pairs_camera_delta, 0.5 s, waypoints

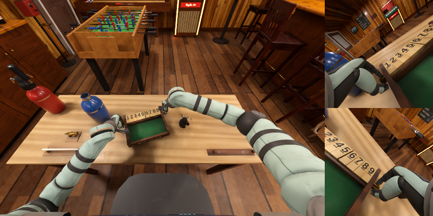R 14 27 662, -8 77 64, -28 -63 72, 3, tips 13 29 104, 13 51 105, 6 38 52. L -229 89 616, 9 42 90, 29 86 -42, 11, tips 14 -22 104, 14 -54 105, 6 -37 55. Base. Head 0 46. Camera 581, 0 -60 -80

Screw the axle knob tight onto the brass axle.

R: position x=+1 y=+3 z=-4 rotation rx=+38.3 ry=-10.0 rz=+6.7 grip=-2 thumb thumb_x=+1 thumb_y=+13 thumb_z=-4 index index_x=+2 index_y=-14 index_z=-5 | L: position x=+2 y=-2 z=+0 rotation rx=-29.4 ry=+7.5 rz=-4.5 grip=+5 thumb thumb_x=-1 thumb_y=+3 thumb_z=+0 index index_x=-1 index_y=-5 index_z=+0 middle middle_x=+0 middle_y=+0 middle_z=+6 | base forward=+0 left=+0 turn_left=+0.0 | head pan=-0.1 tilt=+0.1
